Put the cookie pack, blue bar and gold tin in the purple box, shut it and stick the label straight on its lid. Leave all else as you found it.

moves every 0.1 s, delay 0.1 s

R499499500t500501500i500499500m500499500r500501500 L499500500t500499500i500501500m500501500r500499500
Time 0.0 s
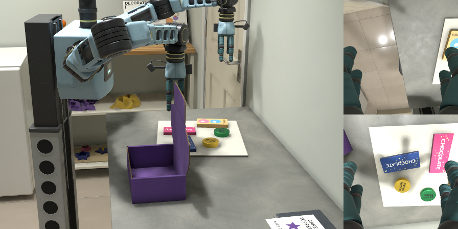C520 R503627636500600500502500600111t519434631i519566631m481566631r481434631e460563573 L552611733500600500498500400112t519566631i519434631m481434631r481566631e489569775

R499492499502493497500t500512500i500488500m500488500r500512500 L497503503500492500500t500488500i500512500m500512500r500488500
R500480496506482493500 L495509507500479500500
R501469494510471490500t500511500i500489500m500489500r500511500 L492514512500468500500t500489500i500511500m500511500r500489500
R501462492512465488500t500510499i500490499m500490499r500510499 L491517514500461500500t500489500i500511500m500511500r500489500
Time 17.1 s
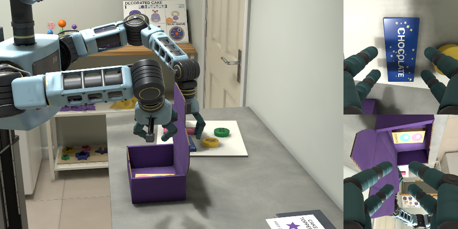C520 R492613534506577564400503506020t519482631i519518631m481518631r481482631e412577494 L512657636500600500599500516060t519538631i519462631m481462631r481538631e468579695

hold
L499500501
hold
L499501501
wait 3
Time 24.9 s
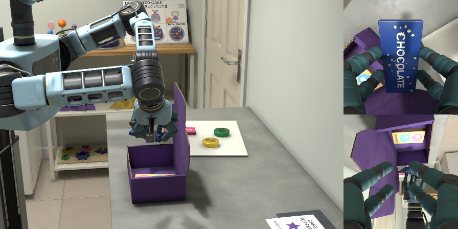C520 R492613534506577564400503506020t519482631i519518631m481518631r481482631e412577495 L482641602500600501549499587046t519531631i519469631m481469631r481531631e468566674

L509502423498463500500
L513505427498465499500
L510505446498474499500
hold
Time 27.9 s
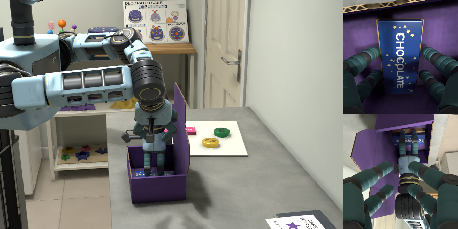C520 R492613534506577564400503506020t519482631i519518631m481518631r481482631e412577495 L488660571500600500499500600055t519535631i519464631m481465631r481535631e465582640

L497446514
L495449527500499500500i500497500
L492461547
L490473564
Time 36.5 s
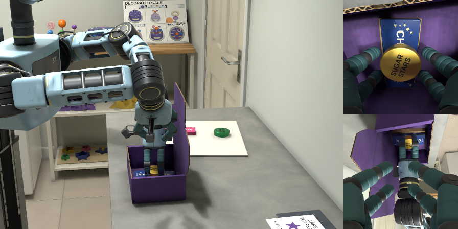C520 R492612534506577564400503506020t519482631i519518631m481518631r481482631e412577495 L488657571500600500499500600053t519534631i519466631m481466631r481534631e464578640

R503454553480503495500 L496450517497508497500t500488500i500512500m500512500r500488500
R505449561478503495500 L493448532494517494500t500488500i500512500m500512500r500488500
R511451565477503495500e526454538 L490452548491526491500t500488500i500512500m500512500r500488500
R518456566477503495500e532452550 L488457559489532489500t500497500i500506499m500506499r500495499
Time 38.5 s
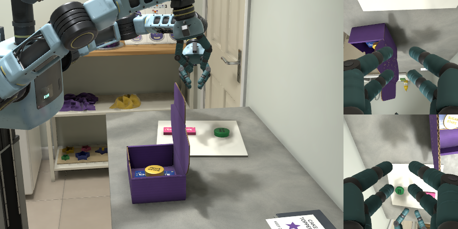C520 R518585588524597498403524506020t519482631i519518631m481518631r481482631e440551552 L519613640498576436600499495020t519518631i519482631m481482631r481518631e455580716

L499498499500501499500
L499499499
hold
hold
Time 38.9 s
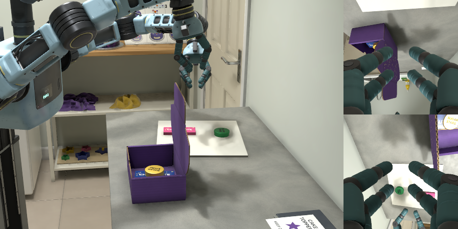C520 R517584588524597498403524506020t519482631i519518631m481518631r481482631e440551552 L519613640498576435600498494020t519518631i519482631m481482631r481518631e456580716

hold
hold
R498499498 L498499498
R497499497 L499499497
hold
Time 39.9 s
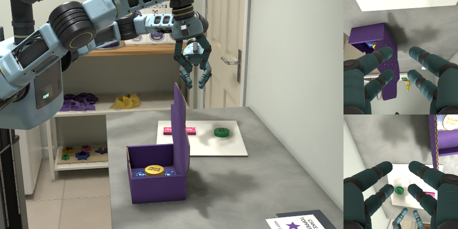C520 R517584587524597498403524506020t519482631i519518631m481518631r481482631e440551551 L519613640498576435600498494020t519518631i519482631m481482631r481518631e456580716

B500499501
B498492505
B496479511
B494464519
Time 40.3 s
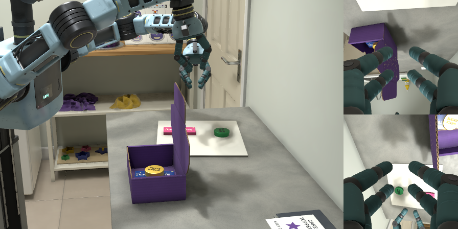C520 R517585588524597498403524505020t519482631i519518631m481518631r481482631e439551550 L519613640498576435600498495020t519518631i519482631m481482631r481518631e455580715

B492452526
B491444531
B490439533
B490438534
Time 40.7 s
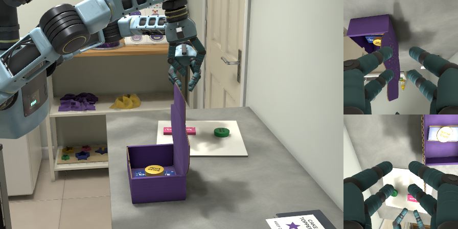C520 R512584577524597500403524498020t519482631i519518631m481518631r481482631e438551536 L510612629504576436600497503020t519518631i519482631m481482631r481518631e442579702

B491441533
B492447530
B493457524
B495469517
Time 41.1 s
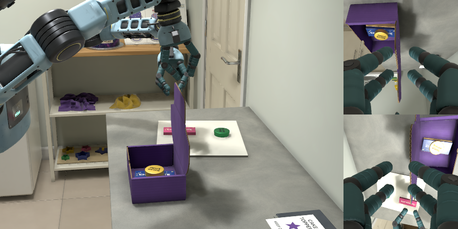C520 R508584566524597502404524489020t519482631i519518631m481518631r481482631e438551520 L501612618510576436599498512020t519518631i519482631m481482631r481518631e426580684

B497483509
hold
hold
hold
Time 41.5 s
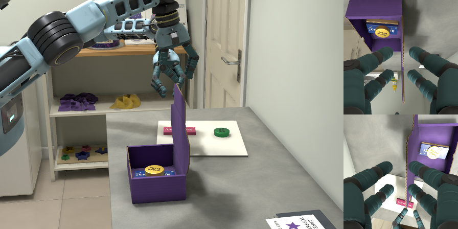C520 R507584563524597503404524487020t519482631i519518631m481518631r481482631e438551513 L499612615511576437599498514020t519518631i519482631m481482631r481518631e421580677

hold
hold
hold
hold
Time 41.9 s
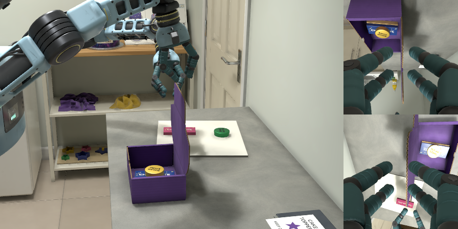C520 R507584564524597503404524487020t519482631i519518631m481518631r481482631e438551513 L499613616511576436599498514020t519518631i519482631m481482631r481518631e421580678

hold
hold
hold
hold
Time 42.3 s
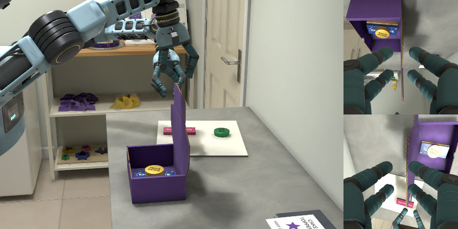C520 R507584564524597503404524487020t519482631i519518631m481518631r481482631e438551513 L499613616511576436599498514020t519518631i519482631m481482631r481518631e421580678

hold
R498510499
R499521499
R499530499
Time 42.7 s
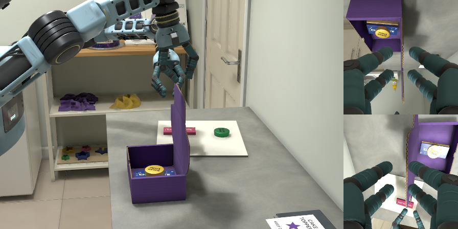C520 R507586564524597503404524487020t519482631i519518631m481518631r481482631e438551513 L499613616511576436599498514020t519518631i519482631m481482631r481518631e421580678

R499534499501499500500t500505500i500495500m500495500r500505500
R499535499
R499533499t500505500i500495500m500495500r500505500
R498524499t500505500i500495500m500495500r500505500
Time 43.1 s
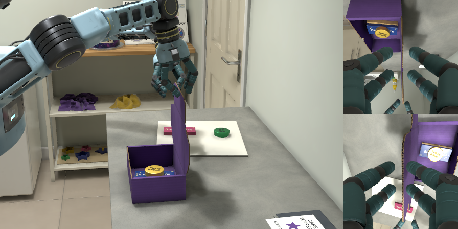C520 R507596564524597503404524486012t519486631i519514631m481514631r481486631e440553509 L499613616511576436599498514020t519518631i519482631m481482631r481518631e421580678

R498514499t500505500i500495500m500495500r500505500
Rt500505500i500495500m500495500r500505500
Rt500505500i500495500m500495500r500505500
Rt500505500i500495500m500495500r500505500
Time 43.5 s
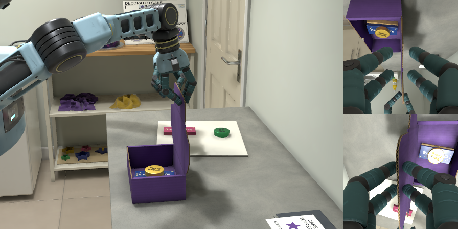C520 R507601565524597504404524486002t519491631i519509631m481509631r481491631e441554507 L499613616511576436599498514020t519518631i519482631m481482631r481518631e421580678

Rt500503499i500495498m500495498r500504498
R498500499500500499500t500508495i500487493m500487493r500512493
R490501498500500494500t500513492i500480488m500479488r500520488
R480501496501500489500t500514492i500479488m500479488r500521488
R473501495502500483500
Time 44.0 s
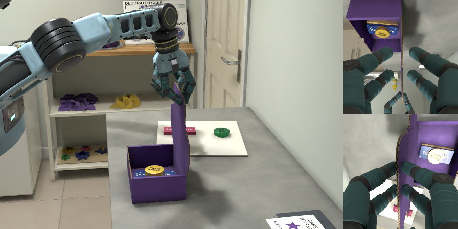C520 R507601564525597504404525486000t519493630i519507631m481507631r481493631e440554506 L499613616511576436599498514020t519518631i519482631m481482631r481518631e421580678

R471503494503500480500
R472505495504500478500
R475508496504500477500e472478478
R478510496504499476500
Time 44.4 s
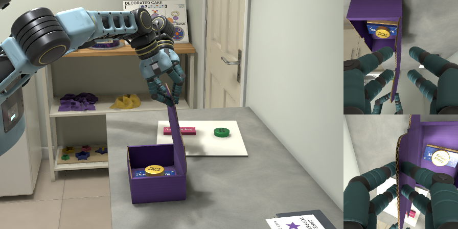C520 R500602563544590506411544487000t519493630i519507630m481507630r481493630e434547495 L498612616511576436599498514020t519518631i519482631m481482631r481518631e421580678

R480512497503499476500
R484515497503499477500e484488496
R489518497503500477500e494495499
R494521498503500477500e501500503
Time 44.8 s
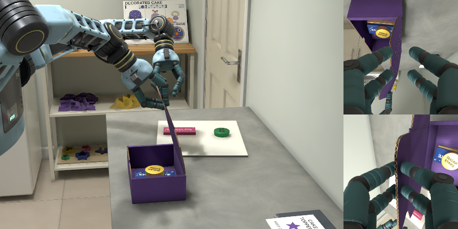C520 R494604562566575509426566489000t519492630i519506630m481506630r481492631e425540491 L498612616511576436599497514020t519518631i519482631m481482631r481518631e421580678

R498523499503500477500i500482490m500482490e506502510
R501525499503500477500e511505515
R502524499503500477500t500513494i500481489m500481489e516508519
R500523499504500476500e521512523
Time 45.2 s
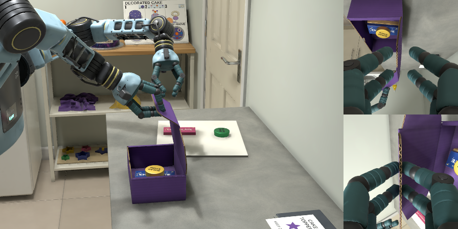C520 R492609562582556512445583492000t519493630i519506630m481506630r481493630e425540493 L498613616511576436599498514020t519518631i519482631m481482631r481518631e421580677

R498522499504500477500i500479488m500479488e523515525
R497516499503499483500
hold
hold
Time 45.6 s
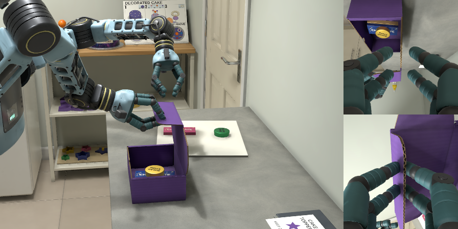C520 R492615562593534514466594495000t519493629i519507631m481507631r481493630e431543499 L498612616511576436599498514020t519518631i519482631m481482631r481518631e421580678

R500503500i500478487m500478487r500519490
hold
hold
R501495499499501507500t500509496i500483490m500483490r500514493 L500506495i500499500r500501500
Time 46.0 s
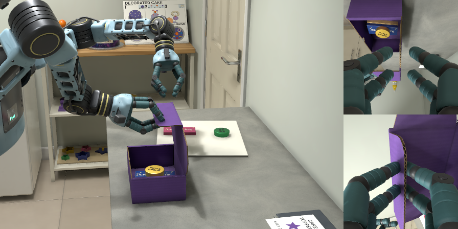C520 R492615562594531515470595495000t519494629i519507631m481507631r481493630e432544501 L498612616511576436599498514020t519518631i519482631m481482631r481518631e421580678

R502489499498501513500t500503499i500494497m500494497r500505498 L501512491
R502482497497501518500t500499500i500501500m500501500r500499500 L501512490
R501478494497500521500t500497500i500503500m500503500r500497500e482490472
R501474488498500520500t500495500i500504500m500505500r500495500e484496465 L500503496501499500500
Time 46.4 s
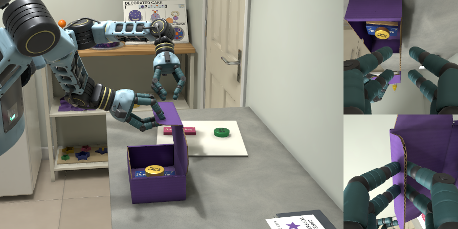C520 R492613562591540513460592494000t519493630i519508631m481508631r481493630e429542497 L499615614511576436599498514021t519518631i519481631m481482631r481519631e422580677

R500473482498499518500t500486501i500513500m500514500r500487501e488503459
R498474476499499515500t500485501i500511500m500511500r500485501e490509456
R495477471499499512500t500493501i500506500m500506500r500493501e488511457
R496479466502498513500t500500501r500499500e487516452
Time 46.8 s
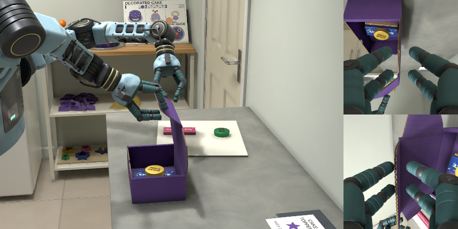C520 R492606558581558512443582491020t519481630i519518631m481518631r481482631e425542486 L499616613511577437599498515021t519518631i519481631m481482631r481519631e422580677

R500480462505496516500m500499500e489527446
R507481456511494523500t500502500r500502500e491538443
R515485452516491529500
R524496454520488534500
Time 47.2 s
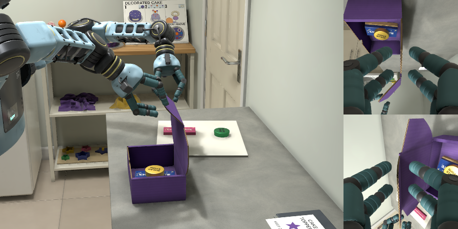C520 R492600547570570517430571492022t519481631i519519631m481519631r481481631e421548470 L499616613511577437599498515021t519518631i519481631m481482631r481519631e422580677

R531510461522486536500 L499499499
R534524472523486537500
R536535483524486537500
R535542490524487537500
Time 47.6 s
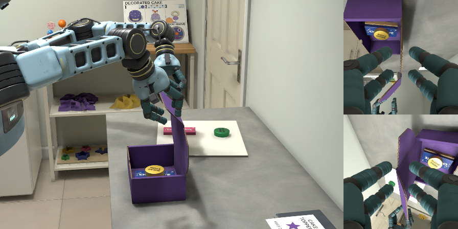C520 R500602535536585539409541494021t519481631i519519631m481519631r481481631e425562461 L499616613511577437599498515021t519518631i519481631m481482631r481519631e422580677

R533543495523488534500
R523532497517491525500
R513518499
hold
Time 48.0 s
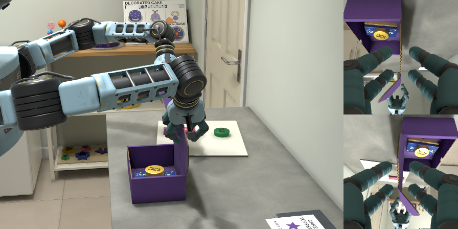C520 R510614533497579561401506487021t519481631i519519631m481519631r481481631e440575471 L499616613511577437599498515021t519518631i519481631m481482631r481519631e422580677

R499501500
hold
hold
hold
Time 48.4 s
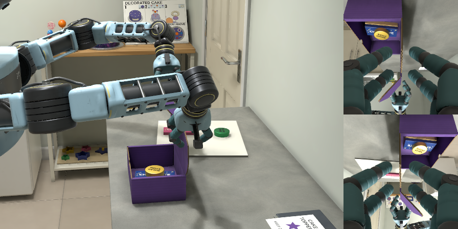C520 R511616533492577564401502485021t519481631i519519631m481519631r481481631e442577474 L499616613511577437599498515021t519518631i519481631m481482631r481519631e422580677

hold
R499500501 L499500500
R499499501 L499500501
hold
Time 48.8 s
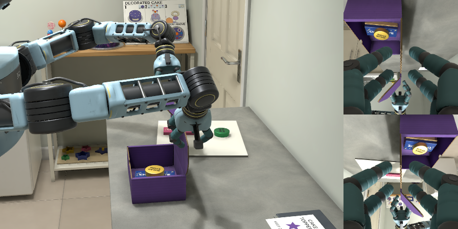C520 R511616533492577564401502485021t519481631i519519631m481519631r481481631e442577474 L499616613511577437599498515021t519518631i519481631m481482631r481519631e422580677

hold
R499500500
R499500500
hold
hold
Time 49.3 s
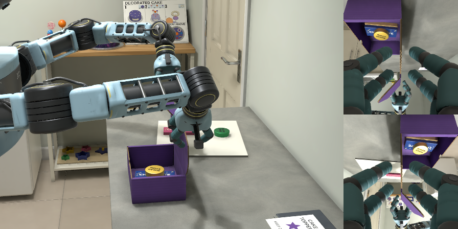C520 R512616533492577564401502485021t519481631i519519631m481519631r481481631e442577474 L499616613511577437599498515021t519518631i519481631m481482631r481519631e422581677

R498508507 L500508493
R497516514t500505500i500495500m500495500r500505500 L501516486t500495500i500505500m500506500r500495500
R496523519 L502523479500501500500
R496524520t500505500i500495500m500495500r500505500 L503525478t500494500r500495500
R497519515t500505500i500495500m500495500r500505500 L502519483t500494500i500505500m500506500r500495500
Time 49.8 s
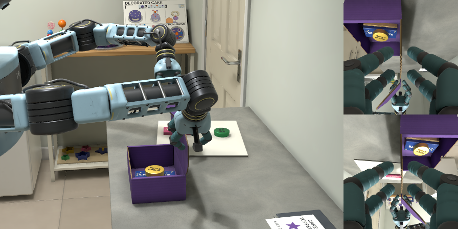C520 R511620536492577564401502485015t519485631i519516631m481516631r481484631e443578475 L500620610511577437599498515015t519515631i519484631m481485631r481516631e423582676

Rt500505500i500495500m500495500r500505500 Lt500495500i500505500m500506500r500495500
Rt500505500i500495500m500495500r500505500 Lt500494500i500505500m500506500r500495500
Rt500505500i500495500m500495500r500505500 Lt500494500i500505500m500506500r500495500
Rt500505500i500495500m500495500r500505500 Lt500499500i500505500m500501500r500495500
